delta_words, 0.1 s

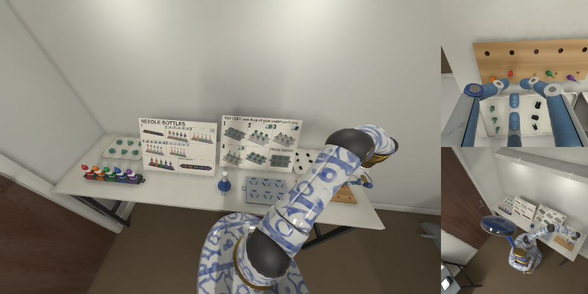R 600 649 378, -3 100 0, -77 -2 63, 22, tips 0 -19 147, 17 10 147, -17 9 146. Base. Camera 1507, 0 73 69, 100 0 0

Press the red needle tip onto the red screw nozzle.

R right 15 down 9 away 1 tipright 1 close 1t500500500i501500500m500500500 B500500500
